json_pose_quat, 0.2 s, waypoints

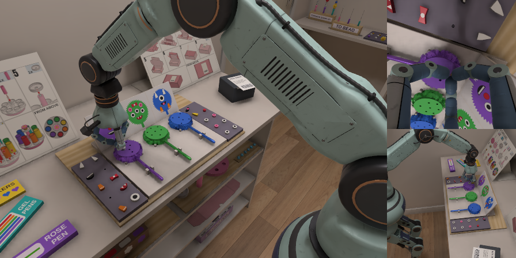R 577 45 71, -1 0 -100, 95 -32 -1, 5, tips 0 -12 130, 8 5 129, -9 4 130. Base. Camera 60 393 606, 44 -65 -62, -80 -59 4
{"arm": {"position": [0.577, 0.045, 0.071], "rotation": [0.004, -0.812, -0.583, 0.003], "gripper": 0.005, "thumb": [0.000, -0.012, 0.130], "index": [0.008, 0.005, 0.129], "middle": [-0.009, 0.004, 0.130]}, "base": [0.000, 0.000, 0.000]}

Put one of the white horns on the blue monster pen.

{"arm": {"position": [0.602, 0.077, 0.070], "rotation": [0.004, -0.823, -0.569, 0.004], "gripper": 0.034, "thumb": [0.000, -0.025, 0.133], "index": [0.022, 0.013, 0.133], "middle": [-0.021, 0.013, 0.133]}}
